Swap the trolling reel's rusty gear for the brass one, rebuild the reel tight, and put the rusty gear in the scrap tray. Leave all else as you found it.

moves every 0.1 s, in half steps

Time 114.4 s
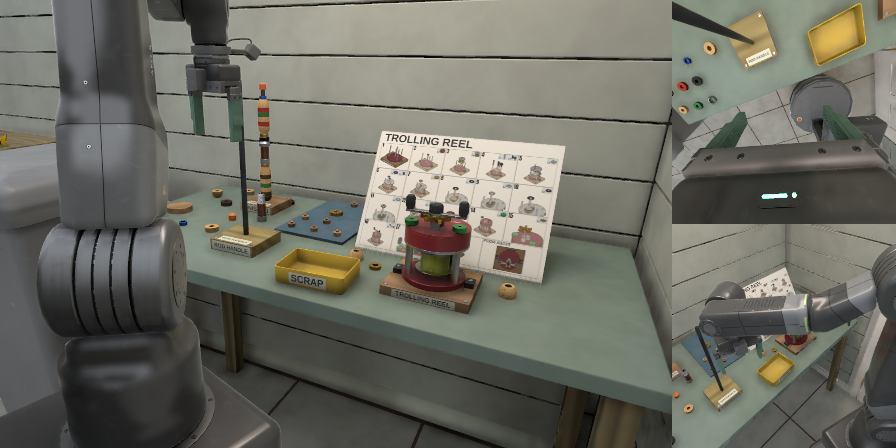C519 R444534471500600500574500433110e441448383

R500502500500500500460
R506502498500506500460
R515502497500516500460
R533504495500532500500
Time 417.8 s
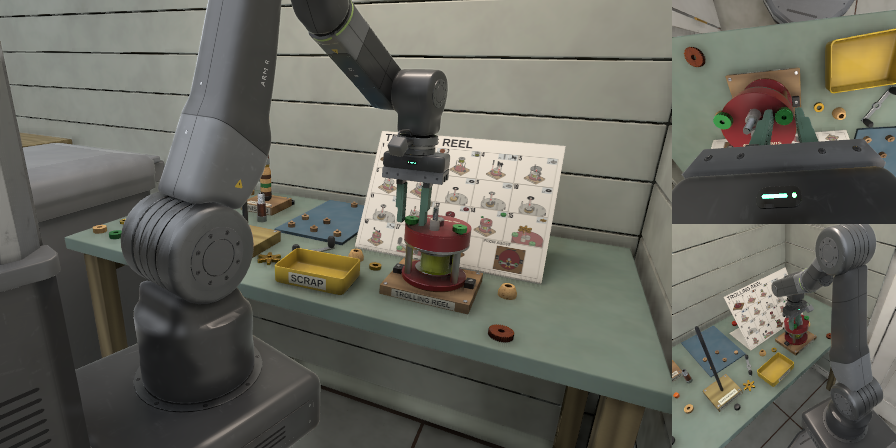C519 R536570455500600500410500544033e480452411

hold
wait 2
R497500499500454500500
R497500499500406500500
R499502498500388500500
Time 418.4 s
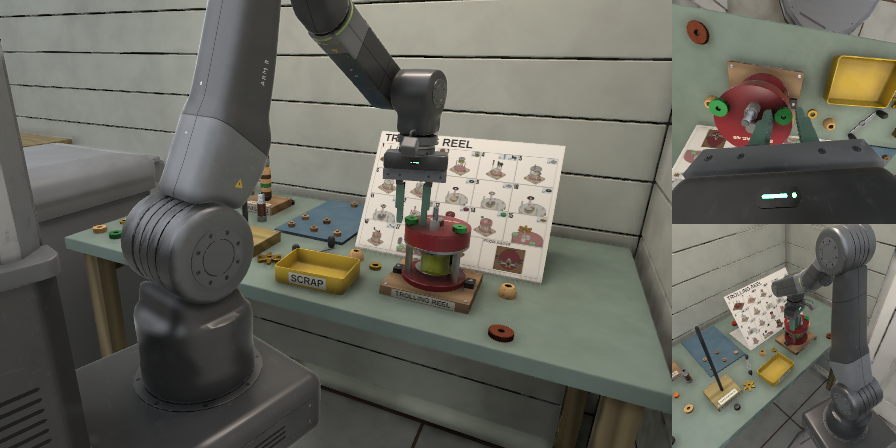C519 R536569455500600500402500521033e480452411

R500502500500386500500
R500502500500386500500
R500502500500388500500
R499502498500388500500
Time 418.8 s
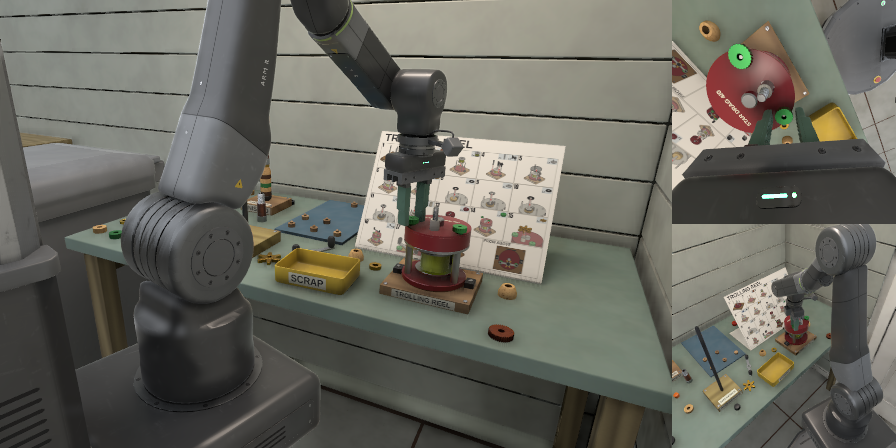C519 R536570455500600500426500432033e480452411

R499502498500388500500
R499502498500386500500
R500502500500386500500
R500502500500388500500
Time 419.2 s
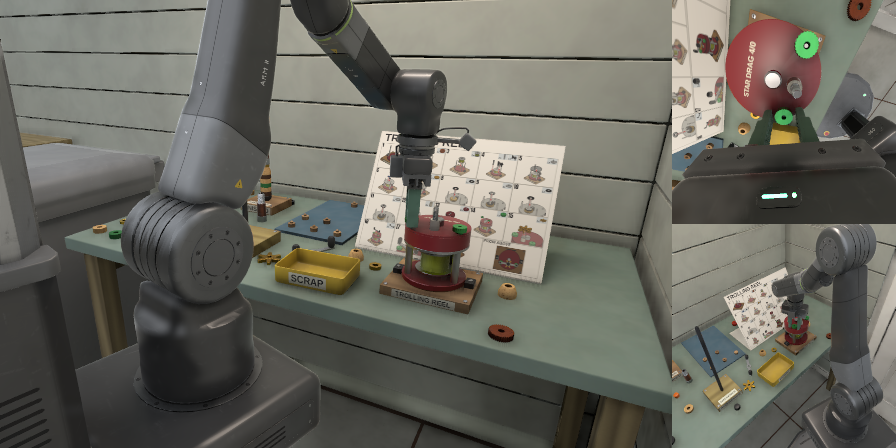C519 R536570455500600500503500400033e480452411

R500502500500388500500
R499500498500386500500
R499500498500386500500
R500502500499388498500
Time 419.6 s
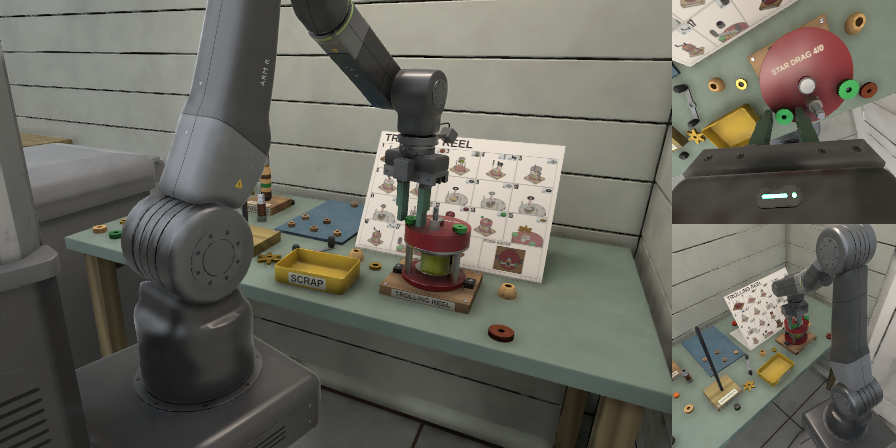C519 R536569455500600501577500436033e480452411

R500502500499388498500
R500502500500386500500
R499502498500386500500
R499502498500388500500
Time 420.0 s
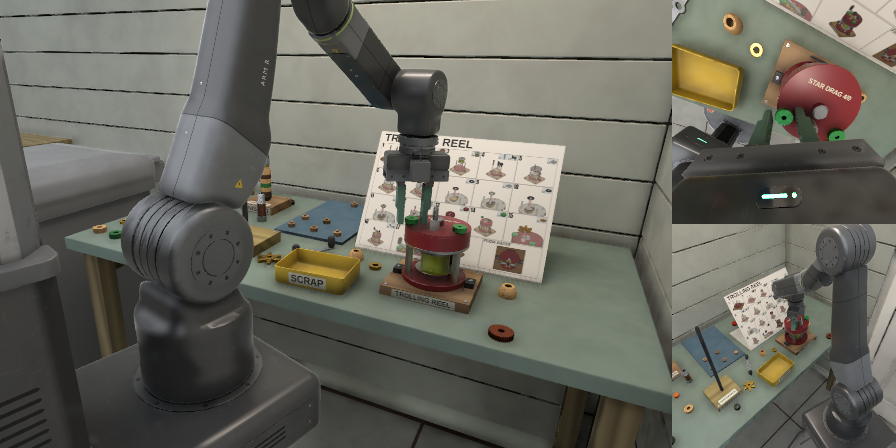C519 R536570455500600500599500516033e480452411

R500502500500388500500
R500502500500388500500
R500502500499386498500
R500500500499386498500
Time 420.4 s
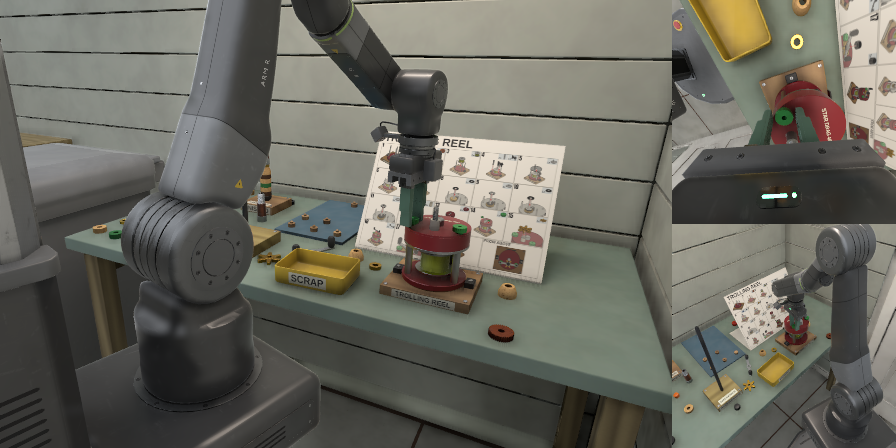C519 R536570455500600500553500585033e480452411

R499500498500394500467
R499502498500432500500
R500502500500480500500
R498502501500540500500
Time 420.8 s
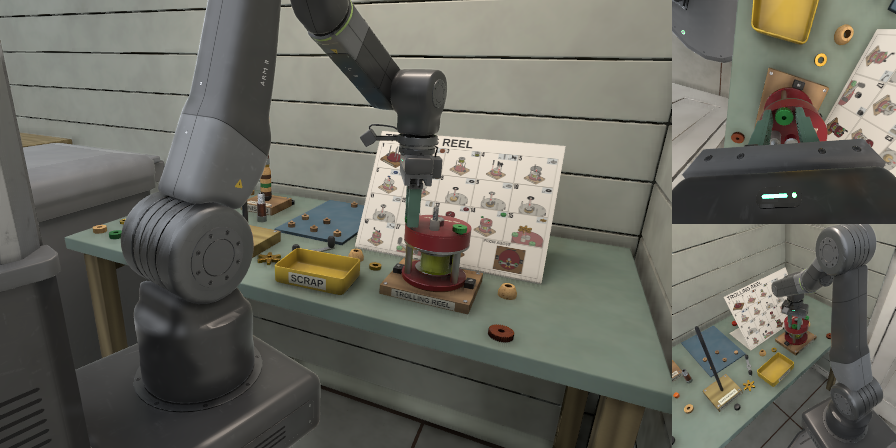C519 R536570455500600500506500600027e480452411

R499502498500588500500
R499502498500610500500
R499502498500614500500
R499502498500614500500
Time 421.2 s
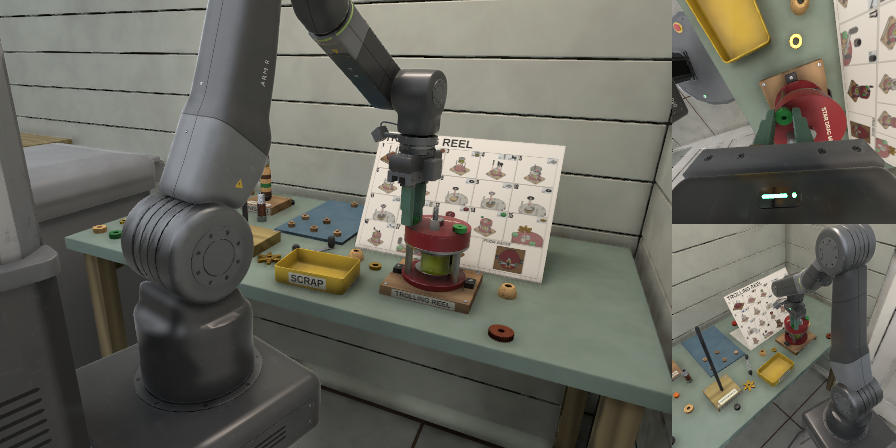C519 R536570455500600500572500569024e480452411

R499502498500614500500
R499502498500614500500
R499502498500614500500
R499502498502614499500
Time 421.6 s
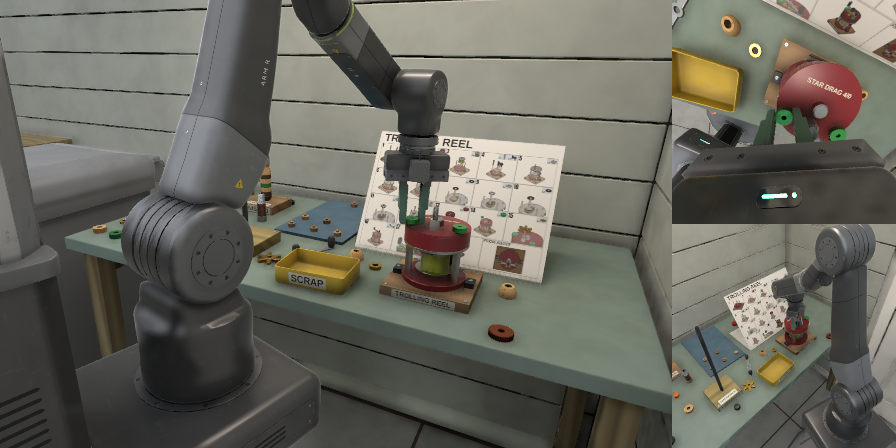C519 R536570455500600500600500491024e480452411

R499502498500614500500
R499502498500614500500
R497502499500614500500
R497502499500614500500
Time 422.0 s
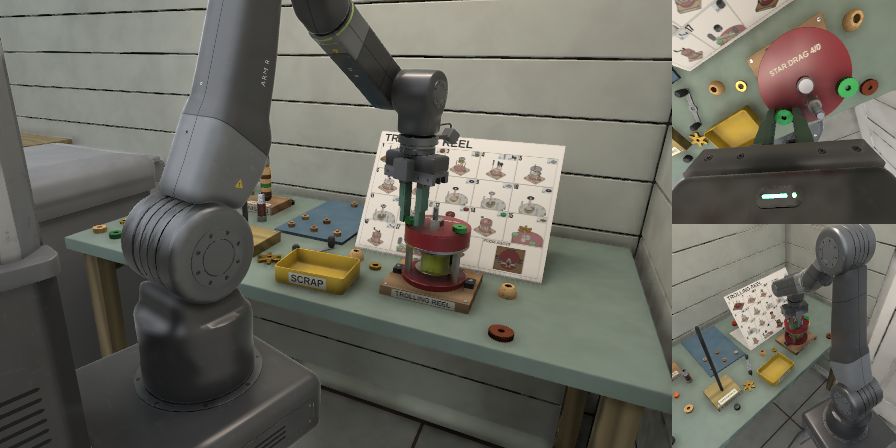C519 R536570455500600500558500419024e480452411

R497502499500614500500
R499502498500614500500
R499502498500612500500
R497502499500612500500
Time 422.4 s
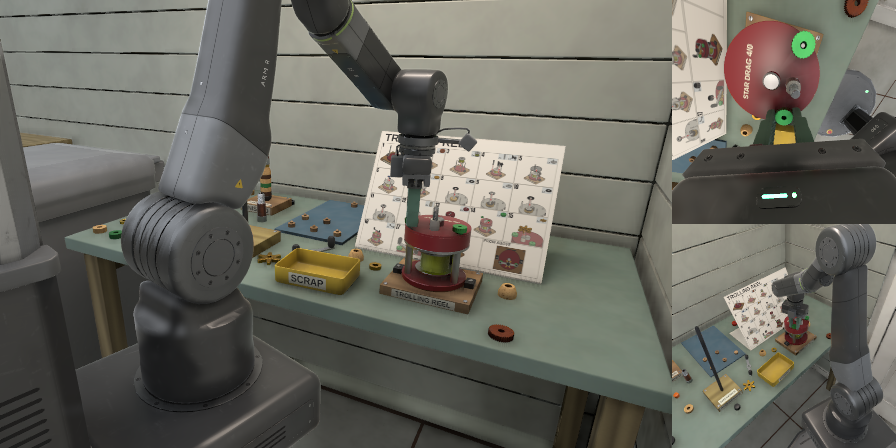C519 R536570455500600500477500403024e480452411

R497502499500614500500
R497502499500614500500
R497502499500614500500
R497502499500614500500
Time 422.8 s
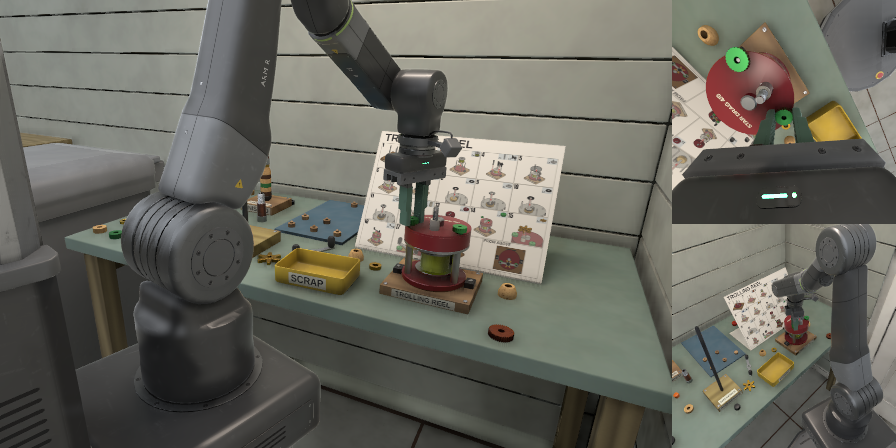C519 R536570455500600500417500444024e480452411

R497502499500614500500
R498502501500614500500
R498502501500606500510
R498502501500566500509
